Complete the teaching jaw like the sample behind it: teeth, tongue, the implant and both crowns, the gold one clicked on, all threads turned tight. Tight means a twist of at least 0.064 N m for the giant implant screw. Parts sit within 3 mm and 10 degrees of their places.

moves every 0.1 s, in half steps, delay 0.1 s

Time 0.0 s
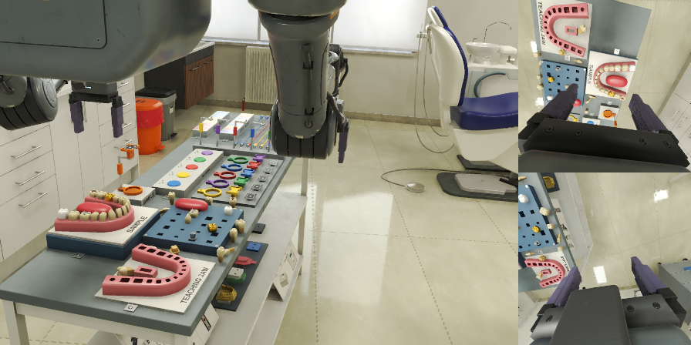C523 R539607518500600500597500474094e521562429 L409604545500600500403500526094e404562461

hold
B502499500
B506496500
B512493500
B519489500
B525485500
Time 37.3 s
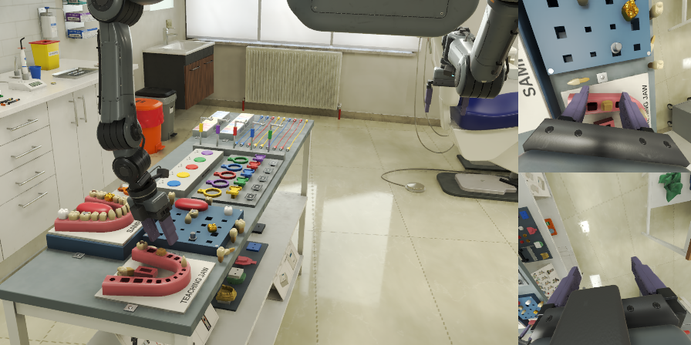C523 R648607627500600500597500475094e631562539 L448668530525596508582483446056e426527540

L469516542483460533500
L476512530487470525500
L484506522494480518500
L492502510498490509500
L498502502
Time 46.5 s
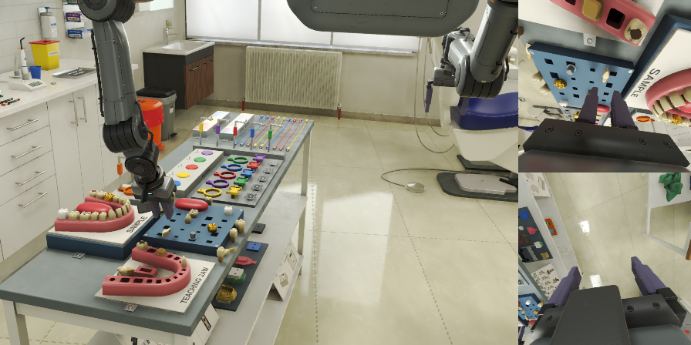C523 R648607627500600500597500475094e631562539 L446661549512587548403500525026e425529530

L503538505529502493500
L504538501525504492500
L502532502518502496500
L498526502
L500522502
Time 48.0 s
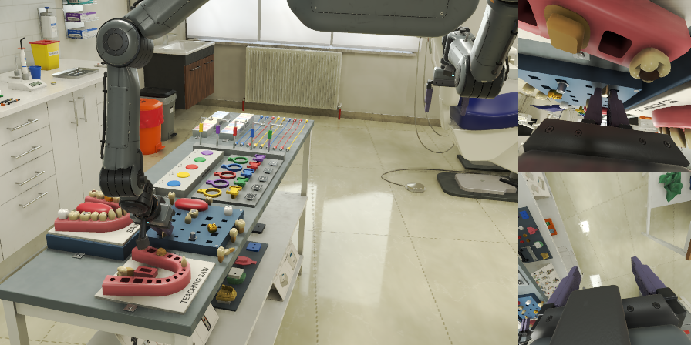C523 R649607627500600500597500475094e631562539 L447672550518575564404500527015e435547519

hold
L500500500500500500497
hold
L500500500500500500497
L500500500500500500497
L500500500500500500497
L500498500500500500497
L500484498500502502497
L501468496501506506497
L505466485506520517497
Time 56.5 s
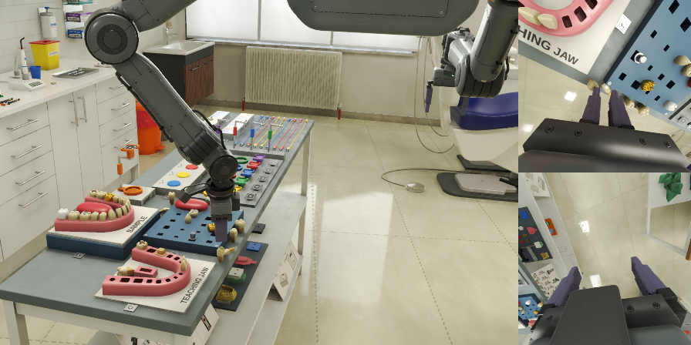C523 R649607627500600500597500475094e631562539 L485666534500599516475484596019e434542499

L524506532480438492500
L522506532483440496500
L522510526483446498500
L515516519487464499500
L506520509494482499500
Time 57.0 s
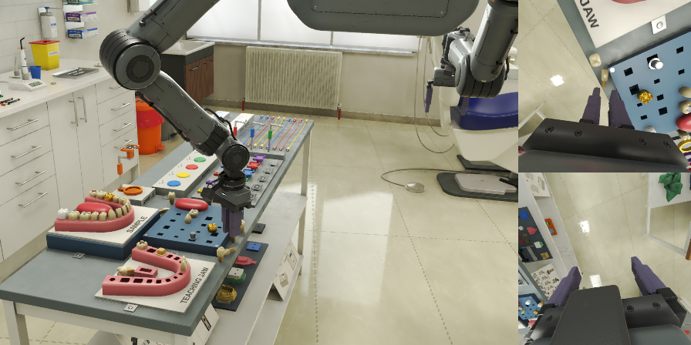C523 R649607627500600500597500475094e631562539 L491669541500600501432499573019e445552495

L502516502
hold
hold
hold
hold
L500514498
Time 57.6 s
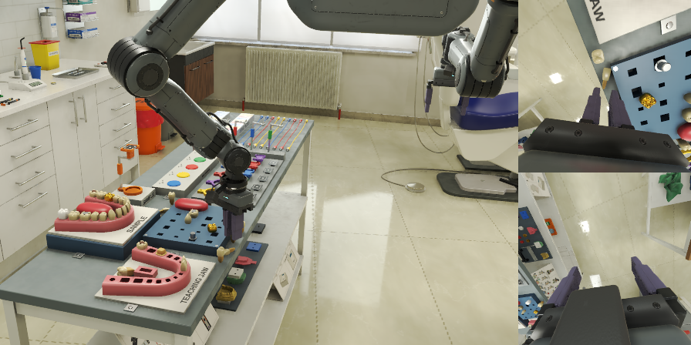C523 R649607627500600500597500475094e631562539 L491671542500600500430500571019e446554495

L500528498
L502536498
L500536500
L500532500
L500524500
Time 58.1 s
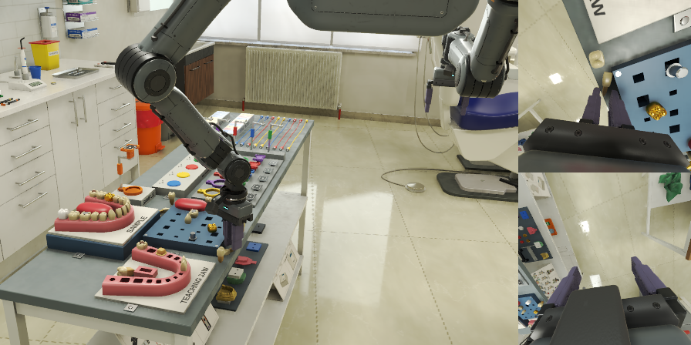C523 R649607627500600500597500475094e631562539 L491680541500600500430500571019e450558497

L500512500
hold
hold
L500500500500500500496
hold
hold
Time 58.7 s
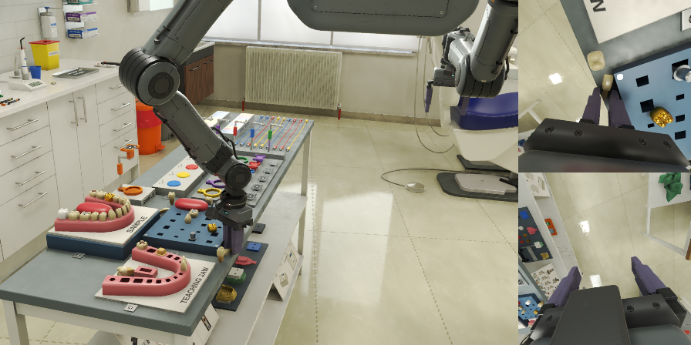C523 R649607627500600500597500475094e631562539 L491681541500600500430500571015e451559498

L500500500500500500496
hold
L500500500500500500497
hold
L500500500500500500497
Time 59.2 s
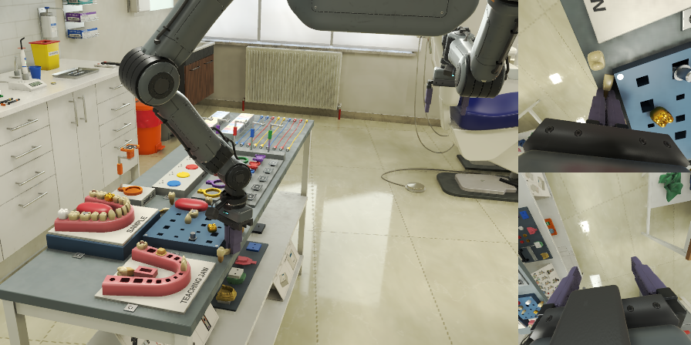C523 R649607627500600500597500475094e631562539 L491681541500600500430500571007e451559498

hold
hold
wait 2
L500480500
L498460500500504500500
L492450500500516500500
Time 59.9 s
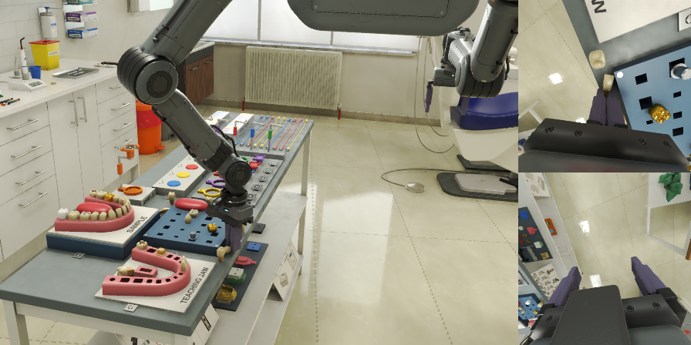C523 R649607627500600500597500475094e631562539 L491678541500600500430500571006e450558497

L486448503500532500500
L479462505500550500500
L475482506500564500500
L474490504500570500500
L474492504500570500500
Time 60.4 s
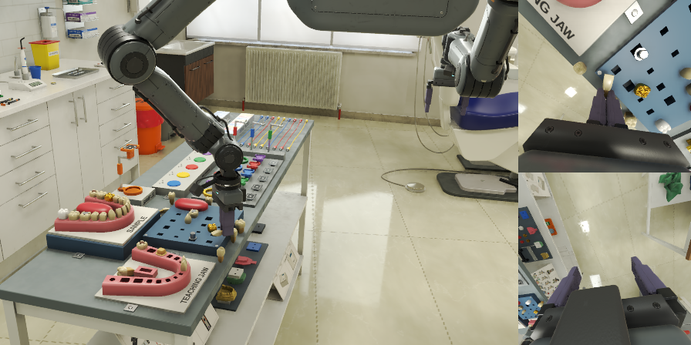C523 R649607627500600500597500475094e631562539 L486669542500600500473500596006e437548505

L474494504500568500500
L475494506500564500500
L480494504500550500500
L488496503500534500500
L494498501500516500500
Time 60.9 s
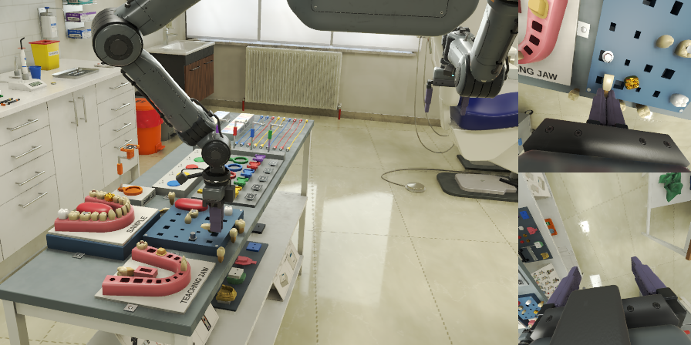C523 R648607627500600500597500475094e631562539 L480667543500600500524500597006e432542515

hold
hold
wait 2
L500512498
L500524498
L502528500
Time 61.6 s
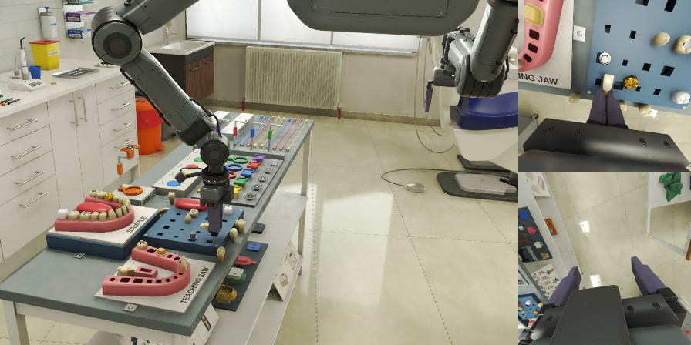C523 R648607627500600500597500475094e631562539 L479669543500600500526500597006e433544515

L500526502
L500522500
L500516500
L500508500500502500500
hold
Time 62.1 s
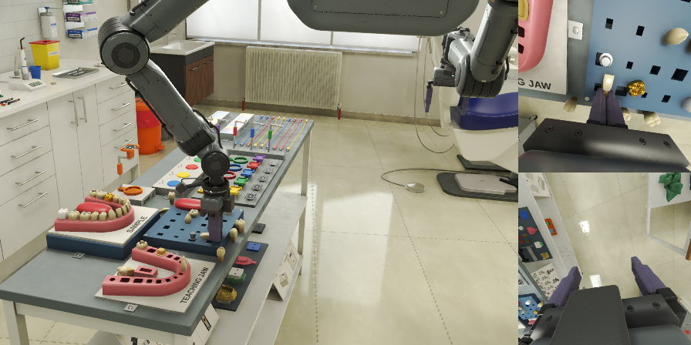C523 R649607627500600500597500475094e631562539 L480674543500600500526500597006e435547514

hold
L498500500500500500509
hold
hold
hold
hold
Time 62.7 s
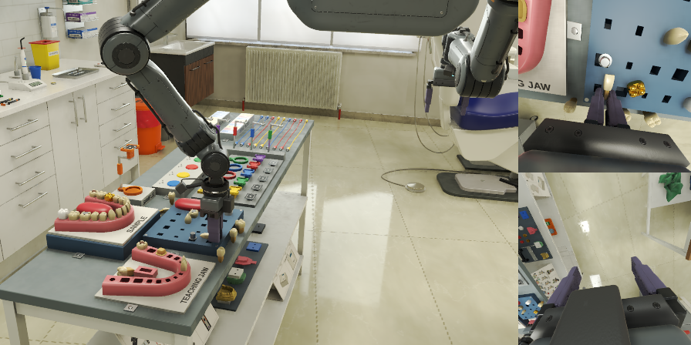C523 R649607627500600500597500475094e631562539 L480674543500600500526500596015e435547514

hold
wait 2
L500482500500500498500
L496466501499500494510
L487458505493502477500
L479456507486502458500
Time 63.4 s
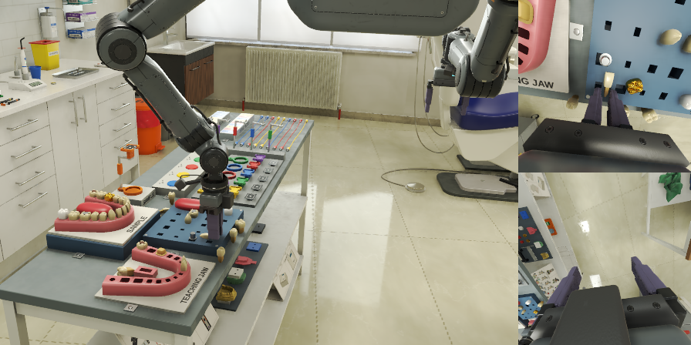C523 R649607627500600500597500475094e631562539 L479671543502600500526500596015e433544515

L471458509484502448500
L471462507484504446500
L479472507488502456500
L485480507493500471500
L494490501497500486500
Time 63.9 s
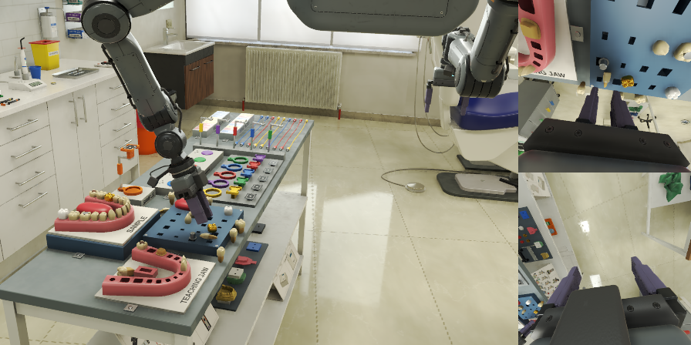C523 R648607627500600500597500475094e631562539 L472660546545589487529500596025e426532523

hold
hold
hold
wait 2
L504518499499498494500
L506534499498498490500
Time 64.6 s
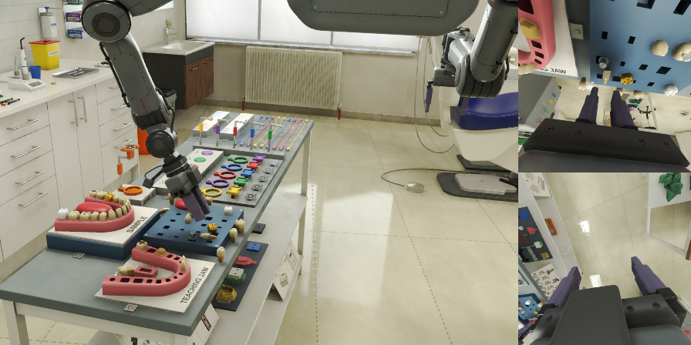C523 R648607627500600500597500475094e631562539 L472660546548587486529500596025e427533523

L510544498496496491500
L506548501496496493500
L506542501499498494500
L502530500
L498516500
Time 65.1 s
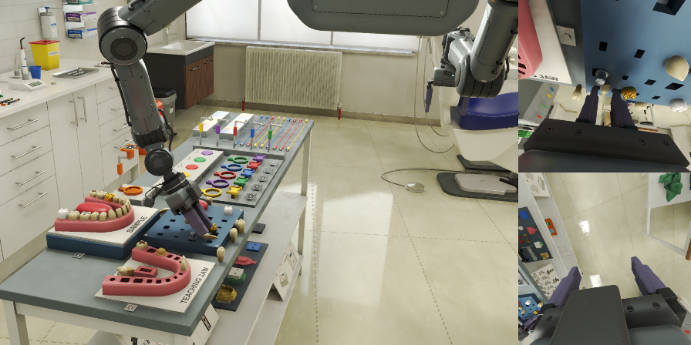C523 R649607627500600500597500475094e631562539 L474670545555582485526500597025e433544524

hold
L500500500
L500500498500500500496
hold
L500500500
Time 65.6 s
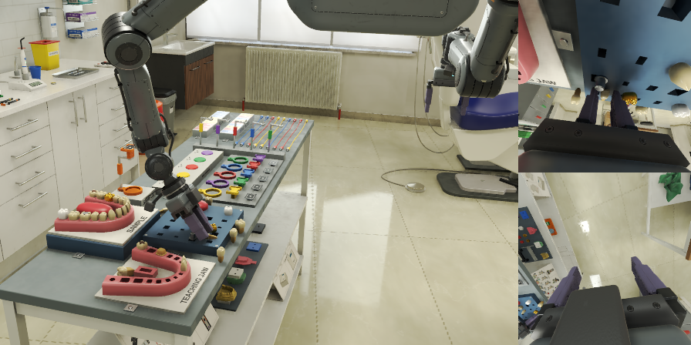C523 R649607627500600500597500475094e631562539 L474672545555582485526500597025e435546524

hold
L500500500500500500496
hold
L500500500500500500496
hold
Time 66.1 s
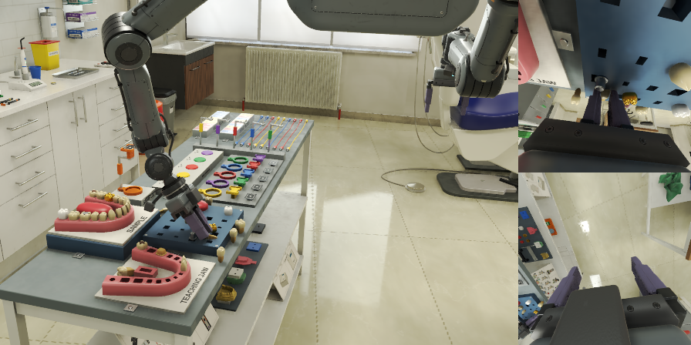C523 R648607627500600500597500475094e631562539 L474672545555582485526500597014e435546524

L500500500500500500496
hold
L500500500500500500496
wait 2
L500482498500500502500
L498466492504500507500
L491468471510502526500
L488478449518502543500
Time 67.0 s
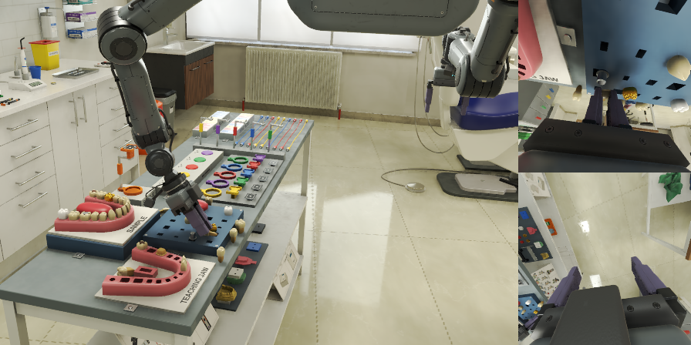C523 R649607627500600500597500475094e631562539 L474669545553584486526499597014e431542522

L490486437525504554500
L487488433526504562500
L485488436526504562500
L485488436523504558500
L485488442518504553500
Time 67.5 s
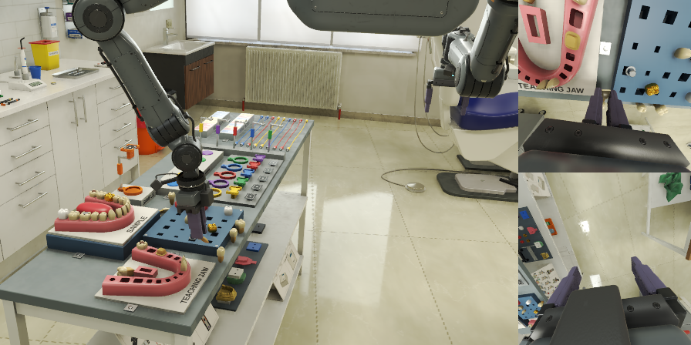C523 R649607627500600500597500475094e631562539 L470664529506600505532494595014e426531509

L488490447515502548500
L490490455516502542500
L490490455514504542500e565568442
L490490455514504544500e588576427
L493488450515504546500e608572416
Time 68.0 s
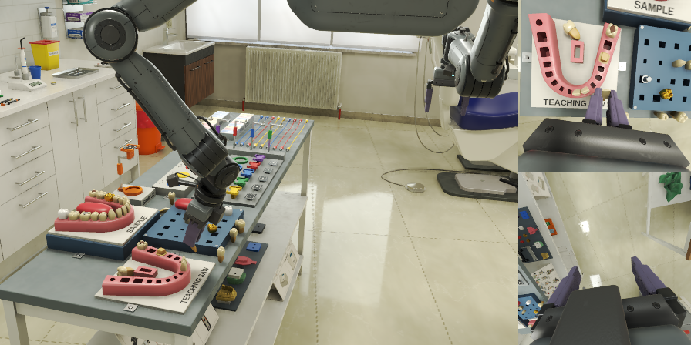C523 R648607627500600500597500475094e631562539 L466661515464591520536494593014e436542493

L493486452515504546500e621558411
L497486458514504544500e637536397
L495484458512504544500e652516392
L493492461509504539500e635510424
L496506472506504525500e592516471
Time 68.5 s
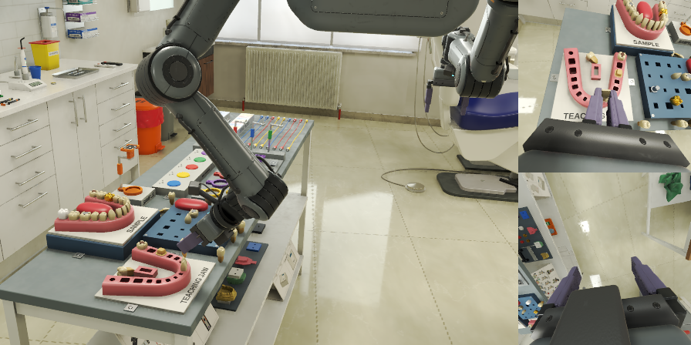C523 R649607627500600500597500475094e631562539 L464657503432567531540498592014e469554468

L500514490505502513500e551516497
hold
hold
L502500500
hold
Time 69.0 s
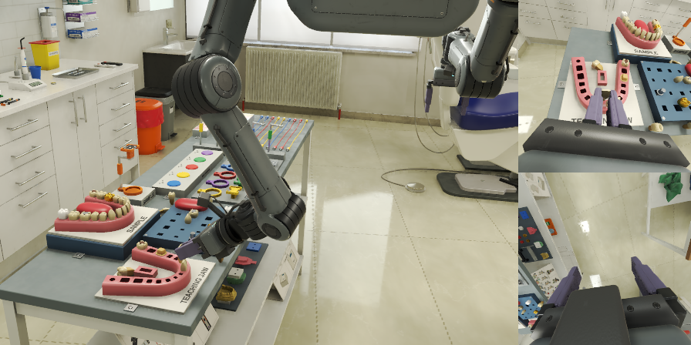C523 R648607627500600500597500475094e631562539 L463658499425557534541500591014e482556464

hold
hold
L498512502499506496500
L498526502498512492500e494496499
L496528501498512492500e497496497
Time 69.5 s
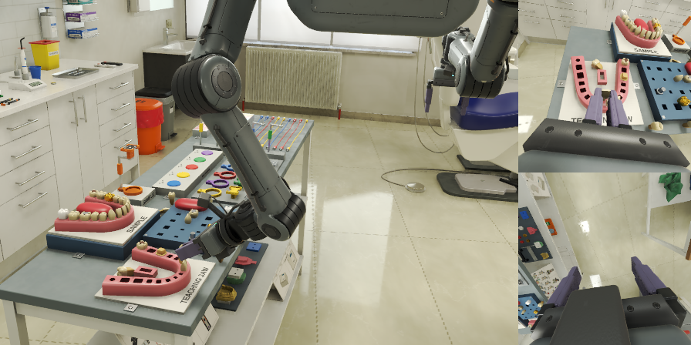C523 R649607627500600500597500475094e631562539 L464660499427558536544500590014e481556464

L500524500498508492500e502498498
L500520502e508502498
L500518500e515506501
L500516500e517508502
L500514500e516506500
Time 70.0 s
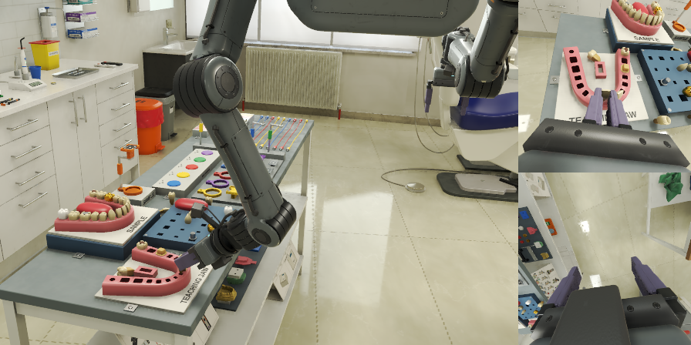C523 R649607627500600500597500475094e631562539 L463666499431562539548498588014e484557464

hold
hold
hold
L500500502502502500510
L500500502502502500507
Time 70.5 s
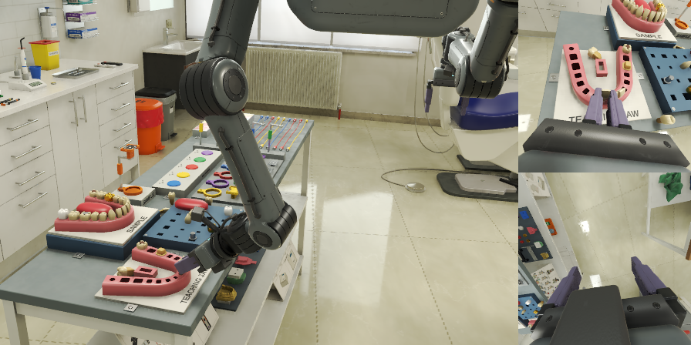C523 R648607627500600500597500475094e631562539 L463667499432562539548498588014e485557464

L500500502500500500500
hold
hold
hold
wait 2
L498482500
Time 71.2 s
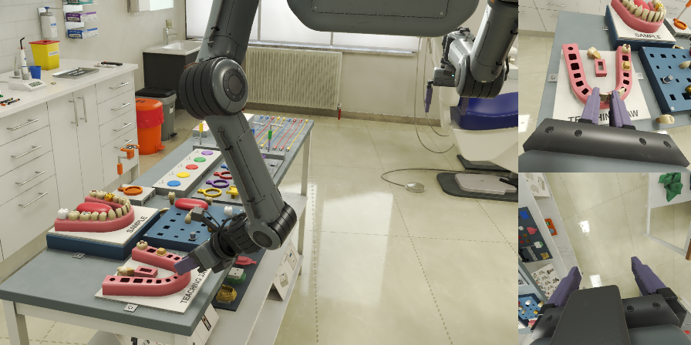C523 R649607627500600500597500475094e631562539 L463667499432562539548498588021e485557464

L497464507503496497500
L487466525515484484500
L480478546524470472500
L473490560529462465500
L474500565532456460500
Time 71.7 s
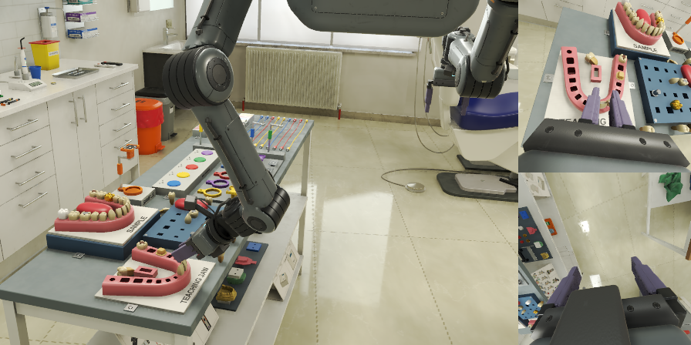C523 R649607627500600500597500475094e631562539 L461661505434565537536485592021e477551461

L474504565532454460500
L474504565530452462500
L474504565528450463500
L474504565527448463500
L472504566525448466500
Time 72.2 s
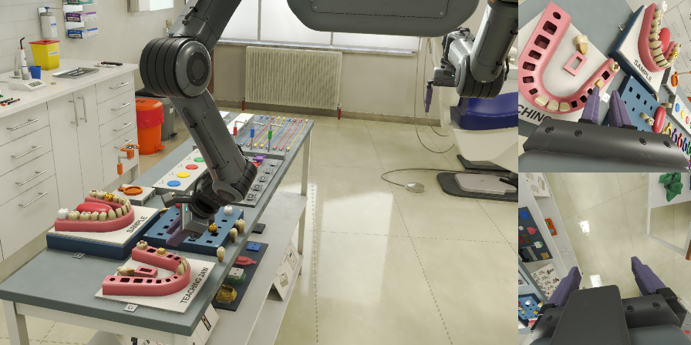C523 R649607627500600500597500475094e631562539 L454662523445578531483454587021e469548462

L474504565523446466500
L474504565521446466500
L474502565519444467500
L474502565519442467500
L476504565518442469500
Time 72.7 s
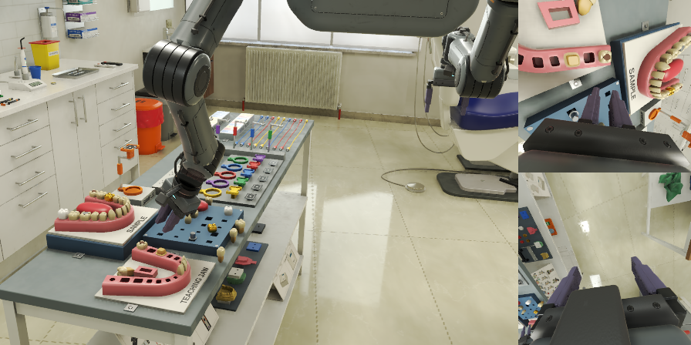C523 R648607627500600500597500475094e631562539 L445663543459588522426454548021e472553466

L476504565514440470500
L474504565512440471500
L474502565510438473500
L475502563508438473500
L476502565506438474500
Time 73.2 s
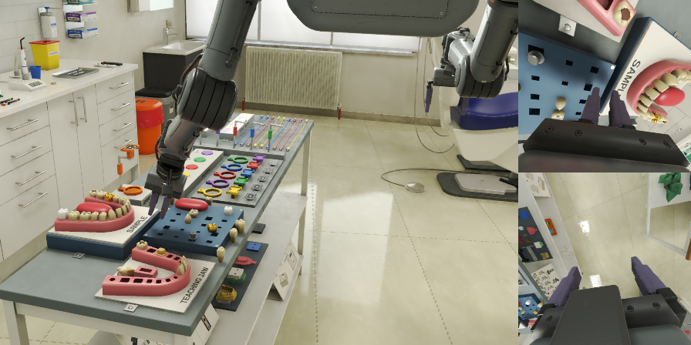C523 R648607627500600500597500475094e631562539 L439664559472595515404472498021e482566478

L474502565505436476500
L472502566503436479500
L474502565501436479500
L474502565498436480500
L474502565496436482500
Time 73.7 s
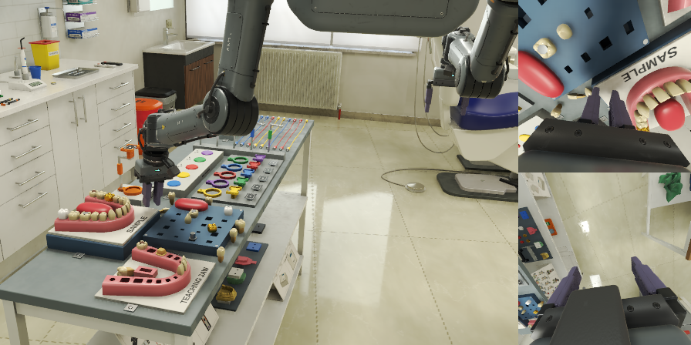C523 R649607627500600500597500475094e631562539 L432664577488599507419494441021e490578507

L476508559495440485500
L480518550495450487500
L486526530496468493500
L492530512500488498500
L500522500500498500500
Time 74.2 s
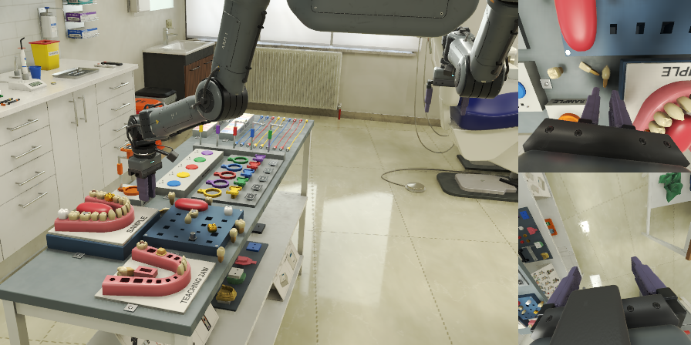C523 R648607627500600500597500475094e631562539 L426668591500600500457500410021e484577531

hold
hold
hold
hold
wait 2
L500508500
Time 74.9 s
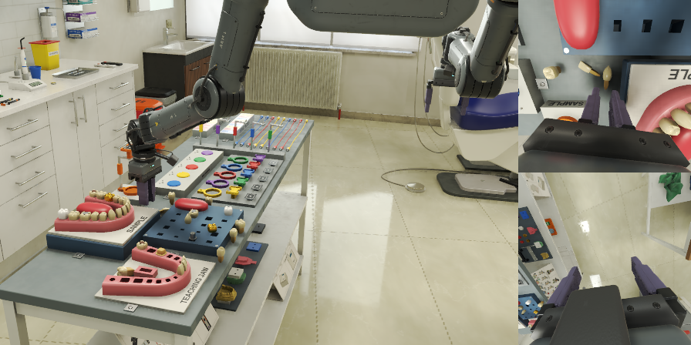C523 R649607627500600500597500475094e631562539 L426671591500600500457500410021e483576533

L502520500
L502530500
L502536500
L500536500
L500530500
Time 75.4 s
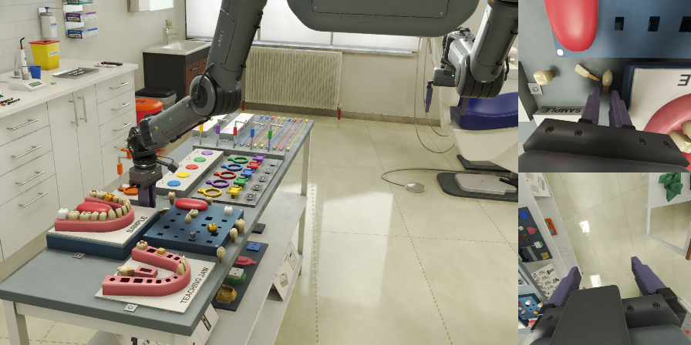C523 R649607627500600500597500475094e631562539 L426678591500600500457500409021e479575536

L500518500
hold
hold
L500500500500500500496
hold
hold
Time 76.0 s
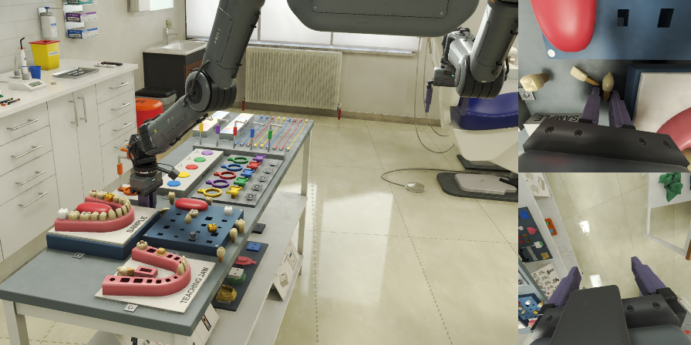C523 R649607627500600500597500475094e631562539 L427681591500600500457500410021e478574538

L500500500
hold
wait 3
L500500500500500500496
hold
L500500500500500500497
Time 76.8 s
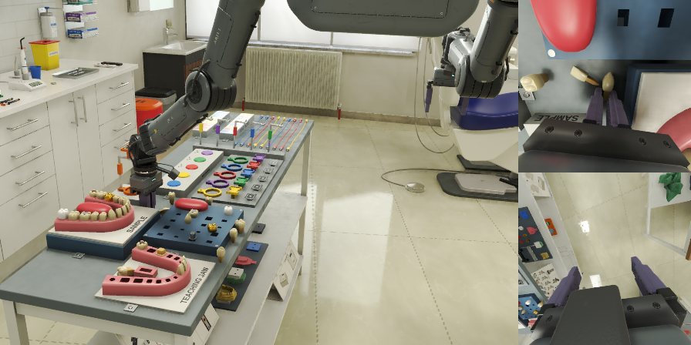C523 R649607627500600500597500475094e631562539 L427681591500600500457500410013e478574538

hold
L500500500500500500497
hold
hold
hold
L500482500
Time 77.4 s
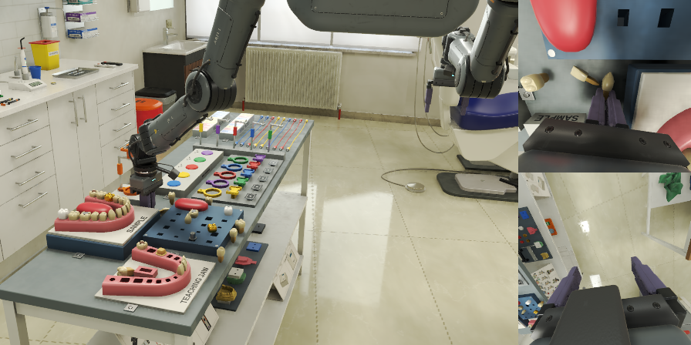C523 R649607627500600500597500475094e631562539 L427681591500600500457500410009e478574538

L502462498500502500500
L510452491500508500500
L522448487500516500500
L541454472500534500500
L557464460500550500500
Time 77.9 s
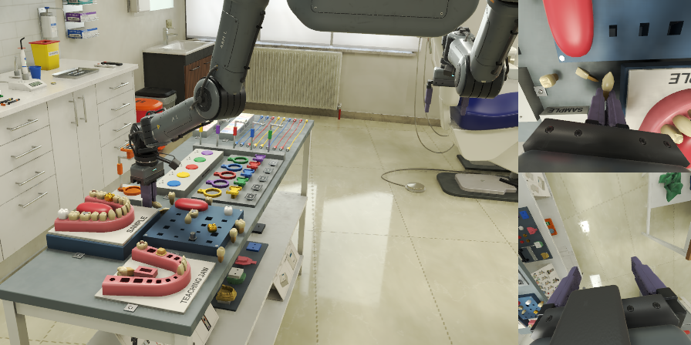C523 R648607627500600500597500475094e631562539 L430670589500600500449500414008e487578526

L562474455498554498500
L557480460500550498500
L539498475500534500500
L521516485500518500500
L507512496500508500500
